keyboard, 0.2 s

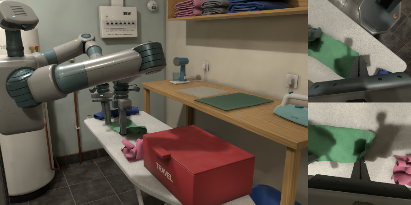R -154 465 1236, 0 100 0, 46 0 -89, 2. L -251 471 1391, 10 99 -4, -95 10 30, 2. Base. Camera 1369, 0 25 97, 100 2 0

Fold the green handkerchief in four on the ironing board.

R> d2 r19 s3 i1 e3 j1 x2 L> d2 r21 w1 k1 q2 j1 x1
